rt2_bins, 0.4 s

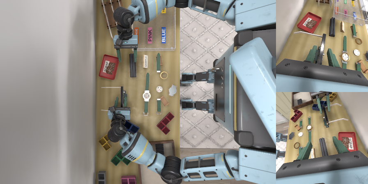R 516 -159 997, -1 72 -70, 100 0 -1, 70. L 556 51 933, 0 -71 -70, -100 0 0, 36. Base. Camera 428 15 1810, 4 -1 -100, -100 0 -4

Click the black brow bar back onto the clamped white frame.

0 128 128 128 128 127 128 94 128 128 129 128 128 128 151 128 128 128
